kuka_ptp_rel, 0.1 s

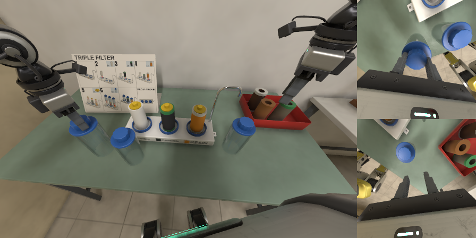R joints 136 84 -112 120 -73 108 0, 316 -363 292, 0 0 -100, 61 -79 0, 38. L joints 104 55 -99 109 -82 90 0, 419 234 209, 0 0 -100, -80 -59 0, 46. Torso joints 418. Base. Head -12 48. Camera 117 -16 490, 66 -14 -74, -21 -98 0

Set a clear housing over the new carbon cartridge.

R: PTP_REL {A1 0.02, A2 -0.02, A3 0.01, A4 -0.06, A5 0.02, A6 0.03, A7 -0.03}
L: PTP_REL {A1 2.93, A2 -0.85, A3 1.35, A4 -1.74, A5 2.78, A6 3.19, A7 -0.36}
L: GRIP(36.4)
